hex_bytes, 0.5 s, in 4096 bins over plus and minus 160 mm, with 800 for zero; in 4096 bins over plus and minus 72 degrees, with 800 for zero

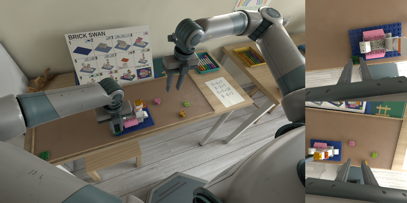R 135 526 478, -1 100 0, 95 1 32, 38. L -104 658 330, -1 100 0, 93 1 37, 25. Camera 713, 7 80 60, 100 -8 0

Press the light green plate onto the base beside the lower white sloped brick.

826C59BE97FB7FD809B497E07F18117FB8007FDE50
